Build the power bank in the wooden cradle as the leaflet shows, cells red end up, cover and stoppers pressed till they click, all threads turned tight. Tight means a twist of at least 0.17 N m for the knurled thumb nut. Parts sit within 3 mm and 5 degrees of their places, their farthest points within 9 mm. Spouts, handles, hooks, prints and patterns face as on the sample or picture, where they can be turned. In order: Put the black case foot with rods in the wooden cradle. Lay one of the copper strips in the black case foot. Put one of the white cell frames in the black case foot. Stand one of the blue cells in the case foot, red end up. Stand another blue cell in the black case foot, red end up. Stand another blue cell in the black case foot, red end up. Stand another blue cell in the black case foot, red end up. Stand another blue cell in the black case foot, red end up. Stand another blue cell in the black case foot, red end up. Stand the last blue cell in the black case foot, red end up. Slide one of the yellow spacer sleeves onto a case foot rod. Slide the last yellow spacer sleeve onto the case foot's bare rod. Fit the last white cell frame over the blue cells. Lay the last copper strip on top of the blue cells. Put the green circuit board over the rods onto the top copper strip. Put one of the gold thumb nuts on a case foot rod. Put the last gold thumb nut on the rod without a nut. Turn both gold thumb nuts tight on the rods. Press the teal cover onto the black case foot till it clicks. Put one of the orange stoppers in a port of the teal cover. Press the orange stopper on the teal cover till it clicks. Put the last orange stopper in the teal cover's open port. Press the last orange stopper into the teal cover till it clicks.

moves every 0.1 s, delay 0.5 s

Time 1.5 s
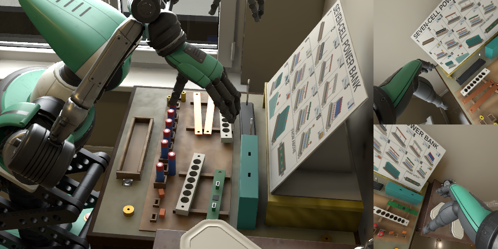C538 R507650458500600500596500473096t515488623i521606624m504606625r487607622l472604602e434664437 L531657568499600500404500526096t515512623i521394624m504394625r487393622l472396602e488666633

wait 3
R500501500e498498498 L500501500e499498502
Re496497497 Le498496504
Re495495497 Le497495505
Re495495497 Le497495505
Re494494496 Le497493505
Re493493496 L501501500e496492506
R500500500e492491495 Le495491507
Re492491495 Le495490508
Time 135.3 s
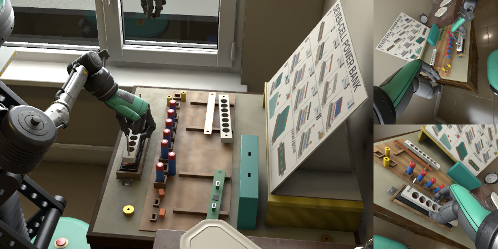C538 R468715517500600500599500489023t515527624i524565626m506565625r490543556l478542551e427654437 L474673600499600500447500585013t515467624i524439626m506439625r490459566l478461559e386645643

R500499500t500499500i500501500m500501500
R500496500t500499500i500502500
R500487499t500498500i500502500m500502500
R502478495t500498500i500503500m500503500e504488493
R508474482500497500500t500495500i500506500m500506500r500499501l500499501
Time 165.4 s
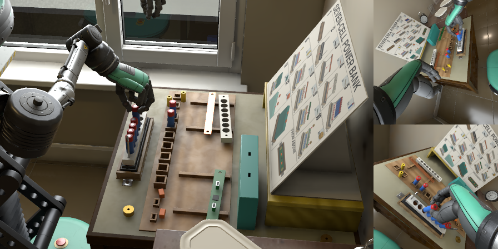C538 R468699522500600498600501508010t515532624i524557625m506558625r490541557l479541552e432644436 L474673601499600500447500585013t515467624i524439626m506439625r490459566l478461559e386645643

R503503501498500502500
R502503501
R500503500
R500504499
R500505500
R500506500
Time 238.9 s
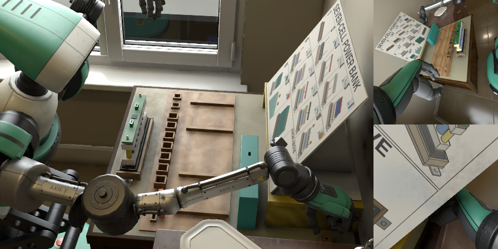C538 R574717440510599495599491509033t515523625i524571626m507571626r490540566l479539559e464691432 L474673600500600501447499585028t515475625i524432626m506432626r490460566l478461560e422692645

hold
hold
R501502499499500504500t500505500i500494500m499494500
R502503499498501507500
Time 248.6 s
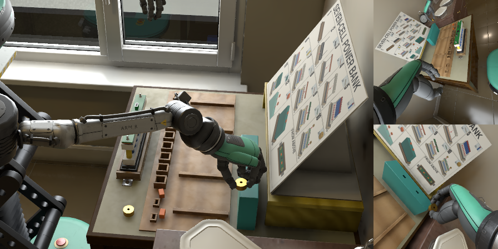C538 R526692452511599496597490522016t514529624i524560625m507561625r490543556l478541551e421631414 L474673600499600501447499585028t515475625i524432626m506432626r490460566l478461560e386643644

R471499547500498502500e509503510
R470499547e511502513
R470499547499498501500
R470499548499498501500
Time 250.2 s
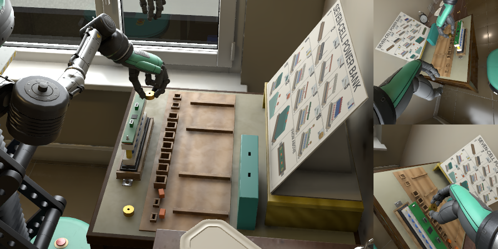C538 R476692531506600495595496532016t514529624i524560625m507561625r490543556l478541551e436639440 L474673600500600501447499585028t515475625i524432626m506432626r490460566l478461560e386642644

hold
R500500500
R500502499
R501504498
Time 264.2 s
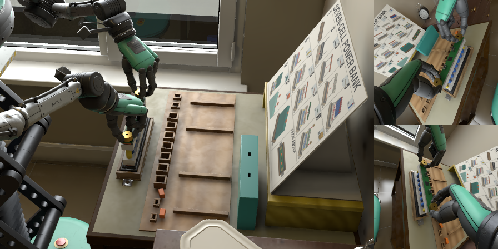C538 R465698495502600500573499568016t515531624i524562626m506562625r491540558l479540553e410628404 L470698539501600499432502574016t515469624i525438625m505438625r490459557l478459552e398675616

R500500501499535500500r500502499e522516528 L501499500499535500500t500487496i498509497m501506497
R499500501499536500500 L501499500499535500500
R500500501500536501500 L501499500499536500500
R500500501500535502500 L500499499500536500500
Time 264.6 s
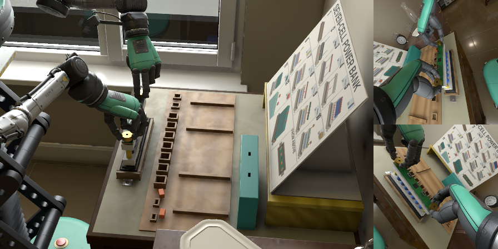C538 R465698495503600500597497522016t515531624i524562626m506562625r490541557l478541552e414636409 L470698540500600497477503597016t515469624i525438625m505438625r490458556l478458551e407670620

R500499500500535502500e514516531 L500499499500535500500
R500500501501535502500e521495528 L500499499500535500500m499506498e528486484
R500500501501532501500e527475523 L500499499499531500500t501484495i498510497m499507497e527479491
R500499501500525501500e524470518 L500499499500525500500t501482494m499508497e523477495
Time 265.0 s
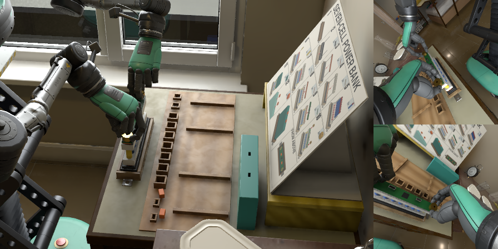C538 R465698495503600498596497471016t515531624i524562626m506562625r490543556l478542551e422643420 L470698540498600497528503596017t515469624i524438626m506437625r490457556l478458551e419667614

R499499500499516501500e515479512 L500499500500516500500t501484495m500506497
R499499500500507501500 Lt501486496i498509497m500505498e507492499
R499499500500502501500
hold
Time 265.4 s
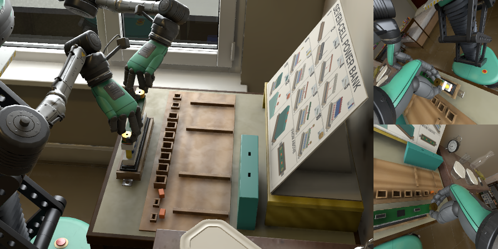C538 R465698495500600499569499428016t515531624i524562626m506562625r490543556l478542551e428647432 L470698540497600498572504569017t515470624i524438625m507438625r490457556l478458551e430663607

hold
hold
hold
R499499501
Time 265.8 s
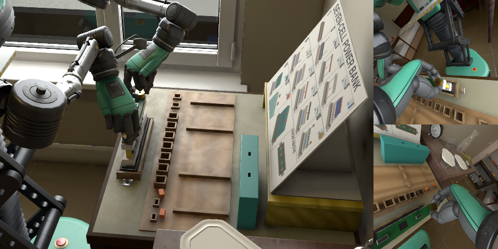C538 R465698495500600499549499413017t515531624i524562626m506562625r490543556l478542551e434639437 L470698540496600499587504549016t515469624i524437626m506438625r490457556l478458551e437657605

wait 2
R499499501500498500500t503514496i499491497m500494498e501495499 L500499500500499500500t500490497i499506498m500504498
R499499501500496500500t501504499i500497499m500498499e502491498 L500499500500496500500t500497500i500502500m500501500
R499499501500490500500t500499500i500501500m500501500e501490495 L500499500500490500500t500501500i500499500m500499500
R499499501500483500500t500498500i499501500m500501500 L499499500500483500500t500502500i500499500m500499500
R499499501499474500500t500498500i499501500m500502500 L499500500500474500500t500502500i500498500m500498500
R499500500499468499500t500497500i499501500m500502500 L499500501500468500500t500502500i500497500m500497500
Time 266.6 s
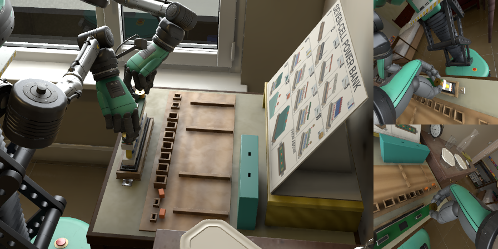C538 R465698495500600499549499413017t515531624i524562626m506562625r490543556l478542551e435638437 L470698540496600499587504549017t515469624i524437626m506438625r490457556l478458551e437656606

R499500501499465498500t500494500i500506499m500506500r500499502l500499501e491482476 L499500502500465500500t500505500i500494500m500494500r500501502l500501501
R499500500499464499500i500508498m500508499r500498504l501498503 L499499501500464500500t500504500r500502504l500502504
R499499500499464499500i500506499m500508499r500499503l501498506 L499500501500464500500r501504505l501503504
R499500499500464499500t500499500i500501500m500502500r500499506l501498505e481484473 L499499500500465500500r500502506l501501505
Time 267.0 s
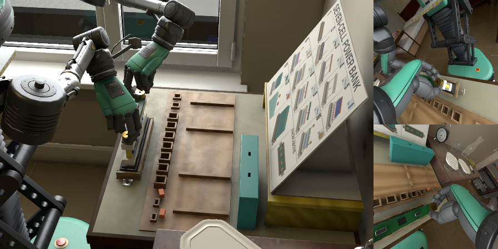C538 R465697495500600499561499420020t515529624i524565627m506564625r490543556l478542551e435635435 L470698540496600498579504561020t515472624i524436626m506436625r490457556l478458551e435657608

R500500499500465500500m500498500r500499505l500499502 L499500500500465500500
R500500498500465500500m500497501r500500504l500500502 L499500500500464500500l501500502
R500500498500465501500r500500502l500500502e478486477 L499500500500464500500r500500502l500500502
R500499498500465501500r500500502 L498500500500465500500r500500502
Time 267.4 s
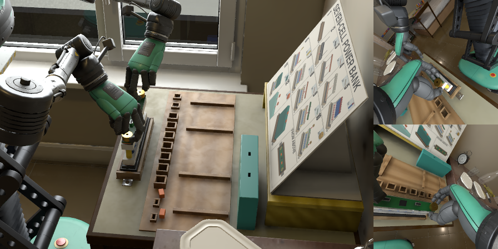C538 R465698496502600497594497465032t515524624i524571625m506571625r490541558l478540553e429627422 L470698540498600498535503594030t515476624i524430626m506431625r490458558l478460553e423658621

R501499499500465500500l500500502e484483485 L499499500500465500500r500500502l500500502
R501500499501464501500 L499500499500464500500r500500502
R501500498500464501500r500500501 L500500499500464500500
R501499498501466501500 L500500499500465500500
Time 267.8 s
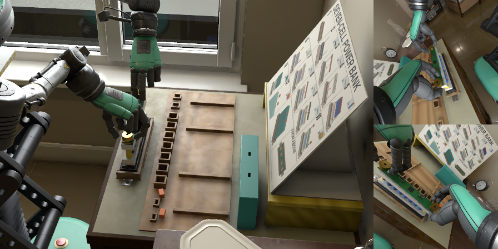C538 R465698496503600498599497510033t515523624i523571626m506571625r490540564l479539557e423623414 L470698540499600497490503599031t515476624i524430626m506430625r490460563l478460557e416657627

R500499500501471501500 L500500500500470500500
R502499500500477500500e510472513 L500500500501475500500
R503499499500480500500e507489508 L500500500501479500500e498509490
R502499499500478500500e500514497 L500499499501478500500e499519482
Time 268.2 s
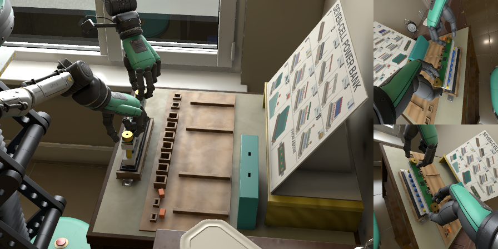C538 R464698495502600499581499558033t515523624i523571626m506570626r490540565l478539559e417615408 L470698540501600498442502582031t515476624i524430626m506430625r490460565l478461559e409657631

R500500500500474500500 L500500499501474500500
R499500499500470501500 L500501499500470500500
R501498500501467500500 L501499499500468500500
R500499501501465500500 L500501499501466501500
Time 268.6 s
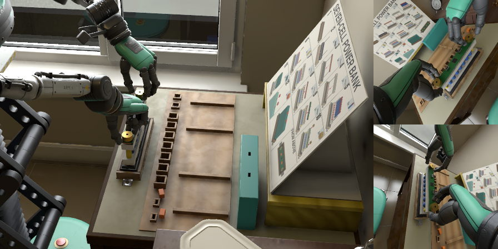C538 R464698495501600501550499587033t515523624i523571626m506570626r490540566l478539559e419604411 L469698540502600498413502549031t515476624i524430626m506430625r490460566l478461559e406664626

R500500501500464500500 L500500499501464502500
R500500500500465501500e519510519 L500500499500465503500
R501500500500471501500 L500500499500472502500
R501500501500477500500 L501499498500478501500e495512463
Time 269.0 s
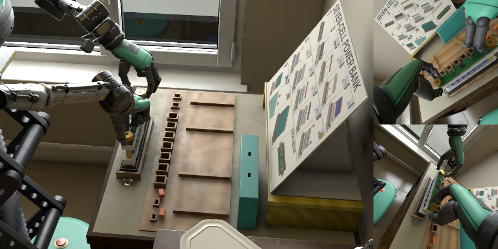C538 R465698495501600501516499599033t515523624i523571626m506570626r490540566l478539559e419612410 L470698539503600499401503514031t515476624i524430626m506430625r490460566l478461559e406672617

R500500501500480500500 L501499499500481501500e472519446
R500499500500481500500 L499501500500481502500e463518438
R499500499499481500500 L498502501501480502500e469510442
R500500500499484500500 L499501501501484501500e481503458
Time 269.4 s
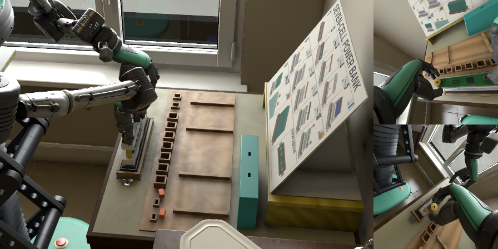C538 R465697495499600502465498594033t515523624i523571626m506570626r490540566l478539559e425620416 L470698539501600500407501464031t515476624i524430626m506430625r490460566l478461559e408681600

L500501501501492500500
R500500501500498500500
hold
hold
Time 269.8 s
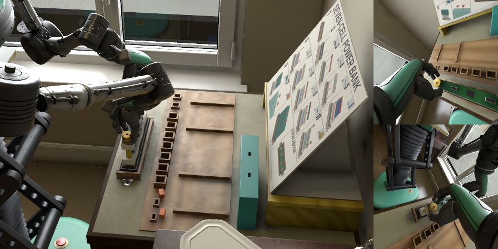C538 R465697495498600502435497576033t515523624i523571626m506570626r490540566l478539559e431621424 L470698539499600499424499435031t515476624i524430626m506430625r490460566l478461559e397688574

R500500500500502500500t500505500i500494500m500494500 L500500499500502500500t500495500i500507500m500505500
R501500500500504500500 L500500499500504500500
R500500500500505500500t500505500i500494500m500494500 L500500500500505500500t500495500i500507500m500505500
R500500500500506500500t500504500i500494500m500494500 L500499500500506500500t500496500i500507500m500506500
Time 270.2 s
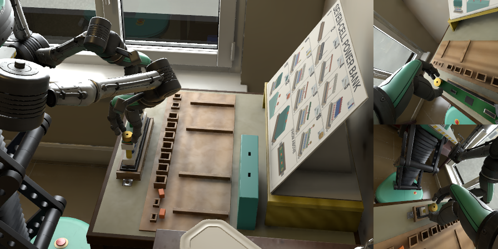C538 R465697495498600501427498568033t515523624i523571626m506570626r490540566l478539559e432621426 L470698539499600500432499427031t515476624i524430626m506430625r490460566l478461559e395688569

R499500500500511500500t500504500i500494500m500494500 L500499500500511500500t500496500i500507500m500506500
R499500499500517500500t500504500i500498500m500494500 L499500500500517499500t500496500i499502499m500501499
R500500499500525499500t500504499i500497499m500498499e486494482 L499500500501525499500t500496498i499505498m500503498
R500500499500532499500t502512496i499494497m500495496r500500498l501500498 L499500500501532498500t501488496i498507497m500505497r500499498l501500498
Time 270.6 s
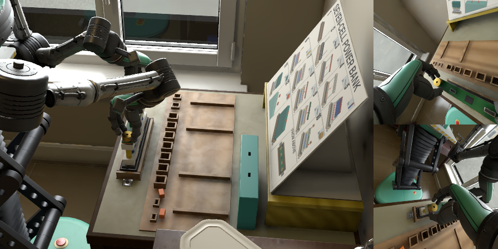C538 R465697495498600501429498570025t515526624i524566626m506566626r490540566l478539559e432622425 L470698539499600500430499429024t515473624i524435626m506433626r490460566l478461559e395688570

R499500499500535500500t503519494i498489496m500491495r500500497 L499500501500535498500t501482494i498512496m500510496r500500497e496496544
R499500499500536500500t504519493i498489496m500490495l501501497 L498500501500535498500t501480493i498512496l501499497
R499499499500536499500t504519494i498488497m500489496r500500497e483485484 L499499501500535499500t501481494r500500497
R499499499500535499500r500500497l501500498 L500499501500535499500r500500497l501500498
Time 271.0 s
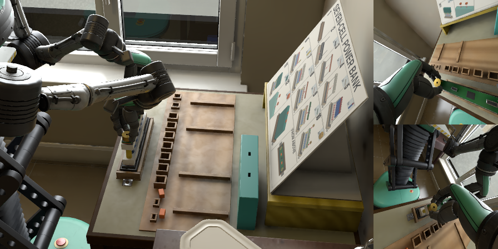C538 R465697495498600501441498581019t514529625i524562626m506562627r490540566l478539559e429621421 L470698539500600500420500441018t515471625i525439627m506437626r490460566l478461559e393689574

R499500499500531499500t504518494i498488496l500500498e493476495 L500499502499531499500l500500498
R499500500500527499500r500500497l500500498 L500499502499527500500r500500497l500500498
R499500500500525500500e500479503 L500499502500525500500
R498500500500524500500r499500497l500501498e494498496 L501499502500524500500t500482494r500499497l500499498
